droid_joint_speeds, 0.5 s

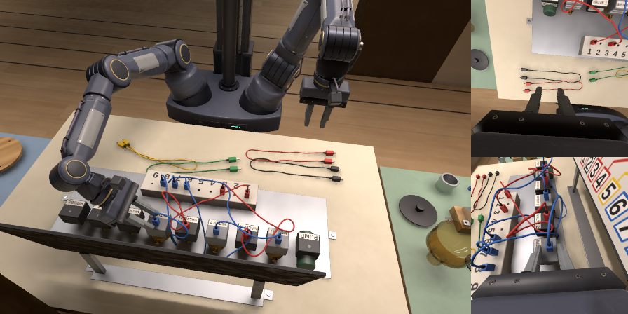R joints 6 67 14 34 13 80 -93, 679 -94 90, 0 71 -70, 100 0 0, 31. L joints -20 7 -22 89 -18 84 0, 412 300 253, 0 0 -100, 0 -100 0, 31. Torso joints 476. Base. Camera 1043 158 797, -65 -7 -75, -14 99 3

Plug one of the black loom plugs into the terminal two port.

[-0.03, -0.22, -0.07, 0.17, -0.06, -0.02, 0.13, 0.72, 0.08, 0.10, -0.01, -0.03, 0.01, 0.04, -0.35, 0.72, 0.000, 0.000, 0.000, 0.000]
